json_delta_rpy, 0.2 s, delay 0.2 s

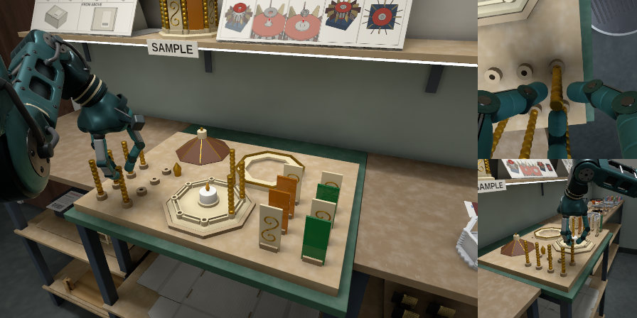R 383 16 922, 0 0 -100, -48 88 0, 22, tips 0 -20 153, 17 10 152, -17 10 152. Base. Camera -156 -240 1242, 87 1 -49, 0 -100 -1

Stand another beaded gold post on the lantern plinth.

{"arm": {"grip": 0.10, "thumb": {"thumb_x": 0.0, "thumb_y": 6.0, "thumb_z": 0.0}, "index": {"index_x": -3.5, "index_y": -2.7, "index_z": 0.1}, "middle": {"middle_x": 3.9, "middle_y": -2.2, "middle_z": 0.3}}}
